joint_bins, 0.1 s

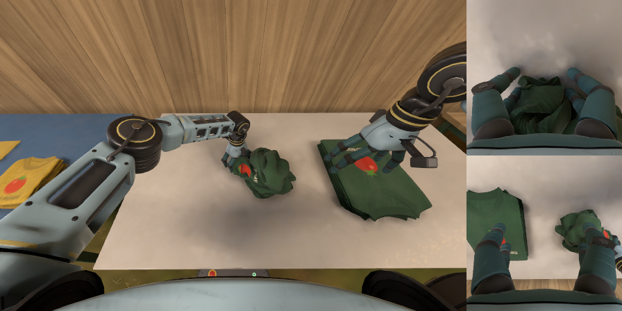R joints 143 82 -124 127 -73 101 135, 354 -316 260, 0 0 -100, 0 100 0, 112, tips 19 -66 131, 19 66 131, -19 66 131, -19 -66 131. L joints 85 -3 -114 52 -79 68 5, 534 -16 14, -1 0 -100, 67 -74 0, 70, tips 19 42 131, 19 -44 131, -19 -44 131, -19 44 131. Torso joints 689. Base. Head 0 52. Camera 129 -2 582, 61 0 -79, 0 -100 0

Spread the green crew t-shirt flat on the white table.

128 128 128 128 128 128 128 255 128 128 128 128 128 128 128 128 128 128 128 128 129 128 128 130 128 128 129 137 128 127 128 128 129 128 128 129 128 128 127 128 128 128 128 128 128 128
